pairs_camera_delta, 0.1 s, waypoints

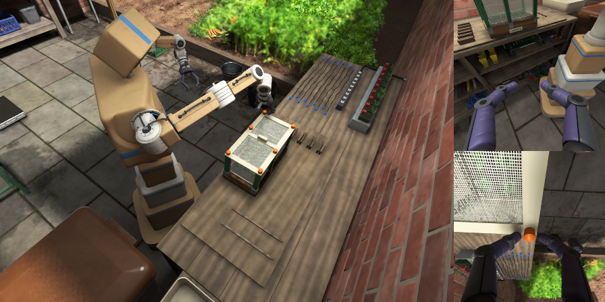R 203 -213 1235, 16 36 92, -82 -47 33, 27, tips 0 -22 146, 0 21 146. L -223 -416 1487, 35 94 -6, -90 32 -29, 38, tips 0 28 146, 0 -27 146. Base. Camera 1073, 4 -61 -79

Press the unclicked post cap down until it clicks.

R: position x=+0 y=-8 z=-12 rotation rx=+0.3 ry=-0.4 rz=+0.4 grip=-6 thumb thumb_x=+0 thumb_y=+4 thumb_z=+0 index index_x=+0 index_y=-3 index_z=+0 | L: position x=+0 y=+0 z=+1 rotation rx=+0.0 ry=+0.0 rz=-0.4 grip=+1 thumb thumb_x=+0 thumb_y=+1 thumb_z=-1 index index_x=+0 index_y=+0 index_z=+1 | base forward=+0 left=+0 turn_left=+0.0
